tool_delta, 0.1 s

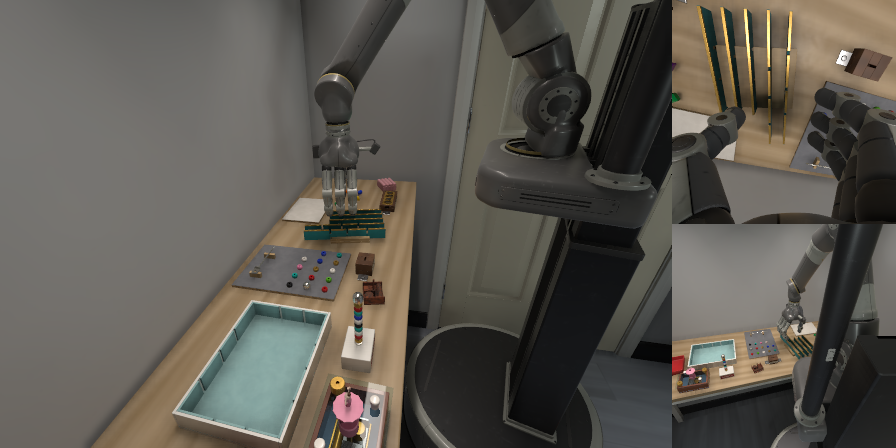R -3 362 788, 0 100 -2, -3 -2 -100, 80, tips 0 -59 176, 30 44 178, 0 44 178, -30 44 178. Camera 485, -2 48 88, 100 5 0

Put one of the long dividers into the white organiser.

R500501509499500500479t500511500i500488500m500488500r500488500
